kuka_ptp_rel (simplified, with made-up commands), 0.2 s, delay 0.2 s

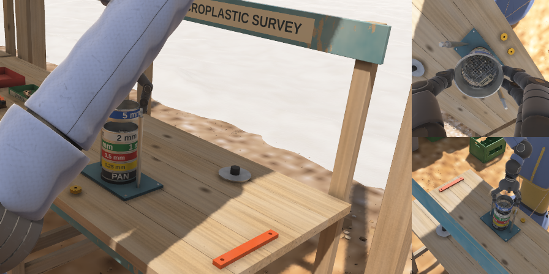R joints 136 5 -112 99 -66 43 53, 661 146 233, 0 0 -100, -65 76 0, 96, tips 0 -64 176, 15 54 178, -15 55 178. Torso joints 468. Base. Camera -196 -837 652, 74 58 -36, 64 -76 9

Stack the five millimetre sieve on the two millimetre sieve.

PTP_REL {A1 -0.21, A2 0.04, A3 0.06, A4 0.22, A5 0.07, A6 -0.29, A7 0.21}
GRIP(80.8)
